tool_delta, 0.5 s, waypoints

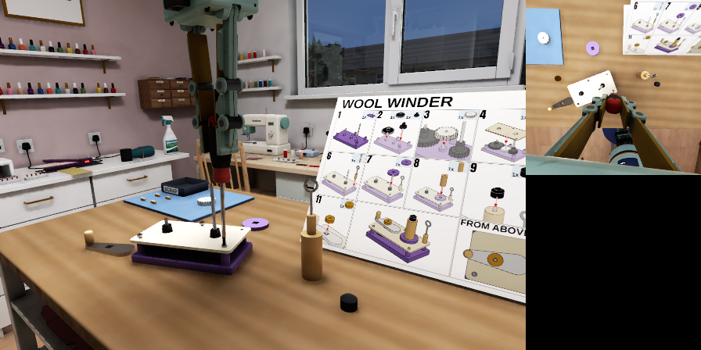R -68 53 503, 0 100 -1, 68 0 -73, 31. Base. Camera 270, -1 22 98, 100 4 0

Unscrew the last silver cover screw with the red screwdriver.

R499498501500501403470 B499500500
